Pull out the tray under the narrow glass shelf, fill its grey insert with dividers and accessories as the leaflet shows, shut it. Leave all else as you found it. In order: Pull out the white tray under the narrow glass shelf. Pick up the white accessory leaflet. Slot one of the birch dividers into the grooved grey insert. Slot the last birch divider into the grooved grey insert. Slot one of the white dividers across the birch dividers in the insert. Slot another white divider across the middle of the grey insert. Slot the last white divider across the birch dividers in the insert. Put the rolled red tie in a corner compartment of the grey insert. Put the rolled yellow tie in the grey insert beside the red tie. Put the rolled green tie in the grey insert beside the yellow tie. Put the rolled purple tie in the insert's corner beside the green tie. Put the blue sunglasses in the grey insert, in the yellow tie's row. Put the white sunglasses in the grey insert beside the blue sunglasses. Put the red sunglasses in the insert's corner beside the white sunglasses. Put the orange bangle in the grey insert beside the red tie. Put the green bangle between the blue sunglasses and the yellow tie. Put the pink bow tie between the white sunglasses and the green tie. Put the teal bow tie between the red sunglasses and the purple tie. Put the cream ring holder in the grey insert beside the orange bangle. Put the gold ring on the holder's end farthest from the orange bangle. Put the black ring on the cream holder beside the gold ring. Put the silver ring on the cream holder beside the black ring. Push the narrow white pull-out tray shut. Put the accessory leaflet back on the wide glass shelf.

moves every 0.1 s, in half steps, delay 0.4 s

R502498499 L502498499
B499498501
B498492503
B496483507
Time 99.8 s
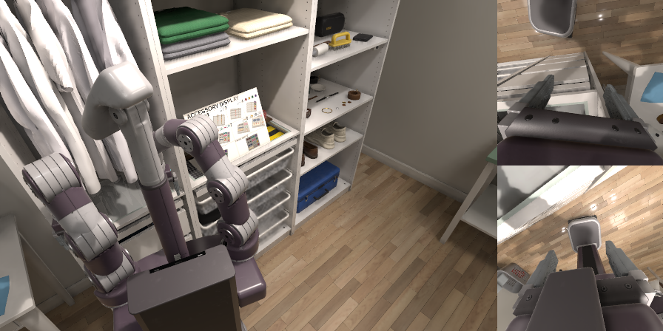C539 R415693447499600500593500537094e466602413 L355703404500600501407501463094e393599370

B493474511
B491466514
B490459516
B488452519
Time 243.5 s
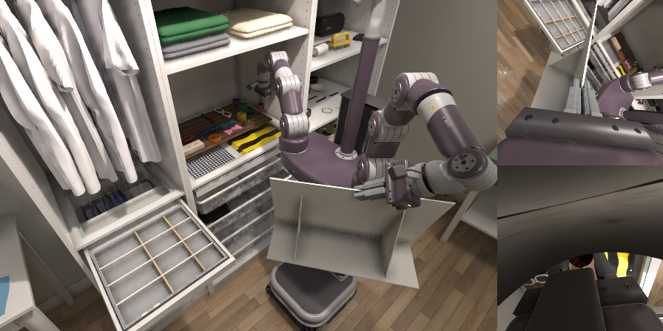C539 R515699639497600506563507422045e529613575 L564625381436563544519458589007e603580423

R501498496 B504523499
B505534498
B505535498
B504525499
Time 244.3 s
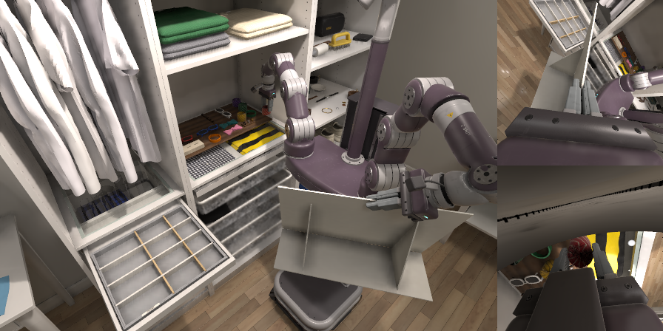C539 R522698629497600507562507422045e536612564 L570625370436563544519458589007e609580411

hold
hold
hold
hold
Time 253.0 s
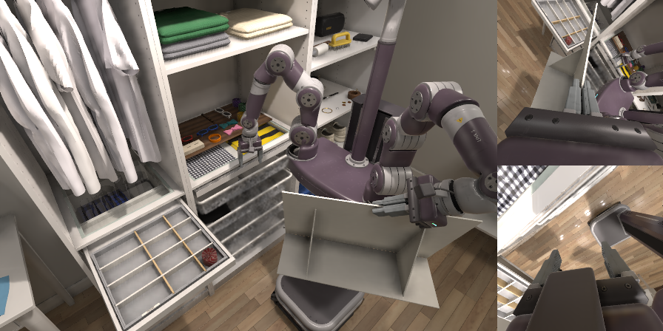C539 R498706517497600502597502523079e526586505 L571625368436564544520458589007e610581410

R519492639504534499500
R502494640504536499500
R488496643504534501500
R477496640504534501500
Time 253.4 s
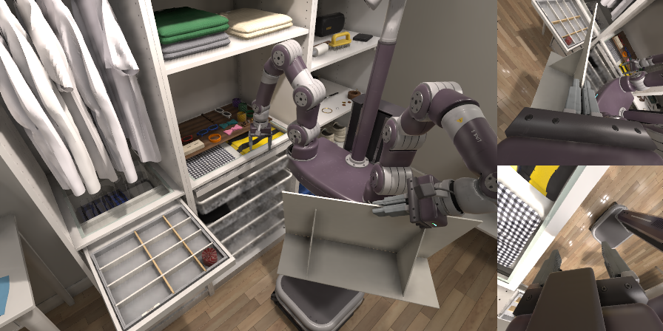C539 R510704547497600503600503495079e533586520 L571625368436563544520458589007e610581410

R468498637504534501500
R463498635504532501500
R461498635503532501500
R461498635503532501500
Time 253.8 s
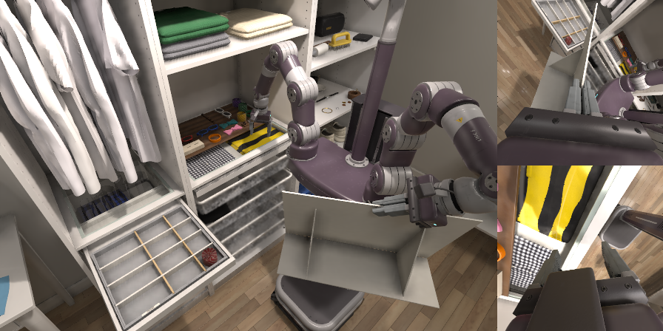C539 R509703573497600503596504473079e532590532 L571625368436564544520458589007e610581410

R464498626503530503500
R478498579505520503500
R492498528
hold
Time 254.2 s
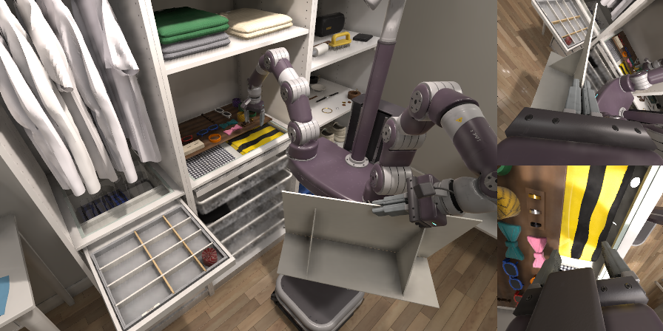C539 R500703606498600504586504448079e525605553 L571625368437564544520458589007e610581410

hold
R499498498
hold
R498500501
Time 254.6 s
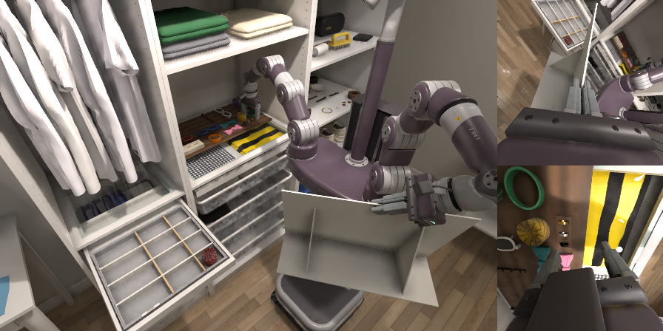C539 R497703616498600506581505441079e524612558 L571625369436564544519458589007e610581410

R497500499
hold
hold
R501498497
